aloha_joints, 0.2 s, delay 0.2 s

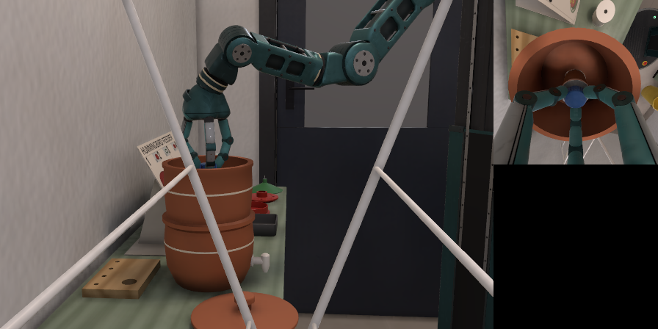R joints -6 36 69 -27 -75 -138, 620 4 248, -2 0 -100, -80 60 1, 27, tips 0 -23 152, 19 11 151, -18 11 152. Torso joints 831. Base. Camera 858 1000 418, -30 -94 -17, -95 31 -1
[-0.097, 0.623, 1.201, -0.463, -1.316, -2.411, 0.18, 0.000, -0.023, 0.152, 0.019, 0.011, 0.151, -0.018, 0.011, 0.152, 0.831, 0.000, 0.000, 0.000]

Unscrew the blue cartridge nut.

[-0.032, 0.559, 1.318, -0.120, -1.188, -2.972, 0.08, 0.000, -0.012, 0.147, 0.004, 0.002, 0.144, -0.002, 0.002, 0.144, 0.831, 0.000, 0.000, 0.000]
